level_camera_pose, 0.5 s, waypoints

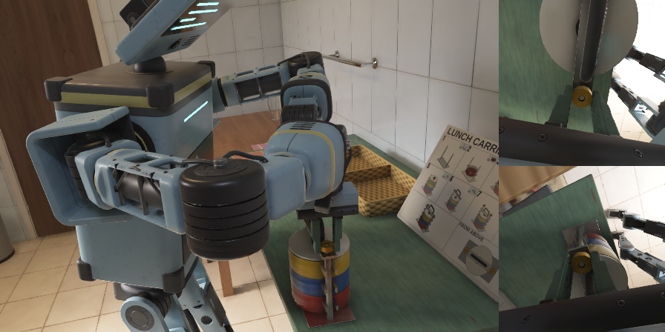R 103 439 671, -2 100 0, -100 -2 -2, 26. L 86 436 825, 2 100 0, -100 2 -1, 27. Base. Camera 1482, -4 36 93, 99 11 0
R526610418498600500400498498026 L521609456502600500400502499027 B500500500

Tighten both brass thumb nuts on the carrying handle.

R526610418499600500423499564036 L521609456501600500423501564037
